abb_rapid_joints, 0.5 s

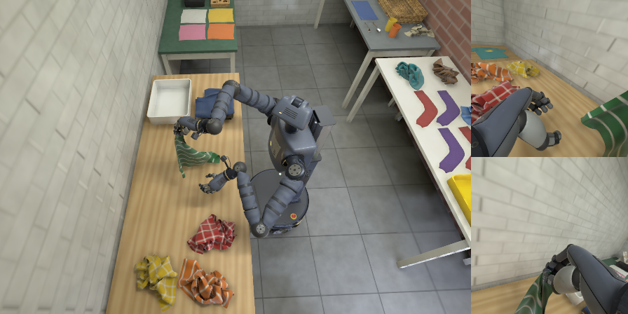R joints 129 3 -96 71 60 -104 110, 627 -21 442, 57 -7 -82, 54 -72 44, 0, tips 17 46 122, 21 56 126, 4 51 125, -13 48 121, -28 49 109. L joints 65 42 -61 133 21 -100 136, 544 127 187, 62 -49 -62, -62 -78 0, 47, tips 15 -16 124, 21 -78 125, 4 -78 126, -13 -78 121, -28 -80 109. Torso joints 587. Base. Camera 481 768 1423, -9 -52 -85, -98 18 -1
T_ROB_R: MoveAbsJ [128.7,2.9,-96.1,71.5,59.7,-104.1,110.2], vmax, fine, tool0;
T_ROB_R: g_MoveTo 0.0;
T_ROB_R: Set_thumb [17.3,45.8,122.1];
T_ROB_R: Set_index [21.3,56.4,126.4];
T_ROB_R: Set_middle [3.9,51.3,125.1];
T_ROB_R: Set_ring [-12.9,47.7,121.4];
T_ROB_R: Set_little [-28.1,48.9,109.3];
T_ROB_L: MoveAbsJ [64.6,42.1,-60.6,133.1,21.5,-100.4,136.3], vmax, fine, tool0;
T_ROB_L: g_MoveTo 46.7;
T_ROB_L: Set_thumb [14.7,-16.0,124.2];
T_ROB_L: Set_index [21.2,-77.6,125.5];
T_ROB_L: Set_middle [3.9,-77.8,125.5];
T_ROB_L: Set_ring [-12.7,-78.3,121.4];
T_ROB_L: Set_little [-27.6,-80.3,109.0];
Set_torso [587.0];
Set_base [0.0,0.0,0.0];

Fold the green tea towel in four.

T_ROB_R: MoveAbsJ [128.6,2.8,-96.2,71.4,59.7,-104.3,110.4], vmax, fine, tool0;
T_ROB_R: Set_thumb [17.9,66.5,111.4];
T_ROB_R: Set_index [19.6,39.0,118.6];
T_ROB_R: Set_middle [4.6,44.3,121.3];
T_ROB_R: Set_ring [-12.9,47.6,121.4];
T_ROB_R: Set_little [-28.0,48.9,109.3];
T_ROB_L: MoveAbsJ [62.6,45.1,-60.5,125.8,23.5,-80.1,129.5], vmax, fine, tool0;
T_ROB_L: g_MoveTo 46.6;
T_ROB_L: Set_thumb [14.9,-15.8,124.2];
T_ROB_L: Set_index [21.2,-77.7,125.5];
T_ROB_L: Set_middle [3.9,-78.2,125.5];
T_ROB_L: Set_ring [-12.7,-78.5,121.5];
T_ROB_L: Set_little [-27.6,-80.4,109.0];
Set_base [0.1,0.0,0.0];
